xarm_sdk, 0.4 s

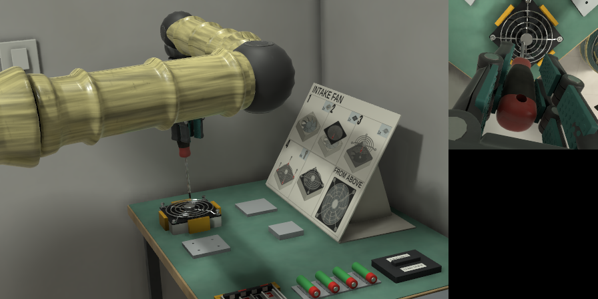R 744 191 222, 0 0 -100, -98 -21 0, 31. Base. Camera -109 -1119 631, 57 78 -28, 80 -60 -6
arm.set_servo_cartesian([743.5, 190.6, 221.8, 179.9, 0.3, -77.8])
arm.set_gripper_position(234)
base.move(0.0, 0.0, 0.0)

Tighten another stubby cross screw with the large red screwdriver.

arm.set_servo_cartesian([769.7, 207.5, 221.7, 180.4, 0.0, -32.9])
arm.set_gripper_position(0)
